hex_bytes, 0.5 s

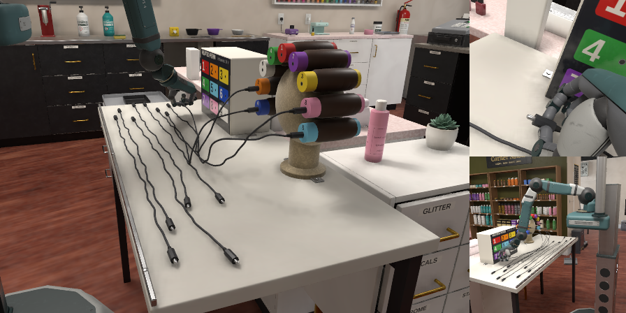R -178 342 1358, -14 92 38, 94 0 34, 1, tips 17 35 106, 20 56 108, 6 45 62. Camera 370, 1 36 93, 100 -2 0

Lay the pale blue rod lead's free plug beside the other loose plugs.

90D8539FD81A83E7A3FFF7F97E680B7FC81A80E800800800
